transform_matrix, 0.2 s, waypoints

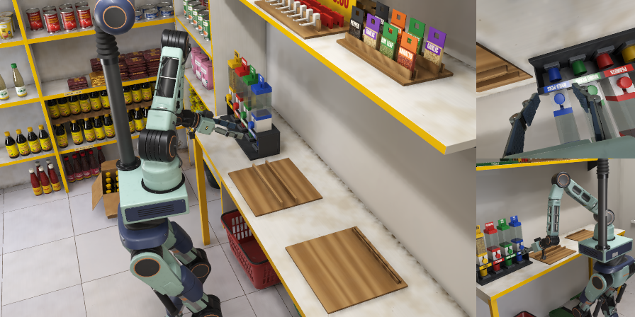R 368 381 132, 88 11 -45, -12 99 0, 80. Base. Camera -9 -1430 1226, 17 81 -56, 97 -23 -3
matrix: -0.451 -0.123 0.884 0.368 -0.052 0.992 0.111 0.381 -0.891 0.004 -0.454 0.132; gripper: 0.080
base: 0.000 0.000 0.000

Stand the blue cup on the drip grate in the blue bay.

done
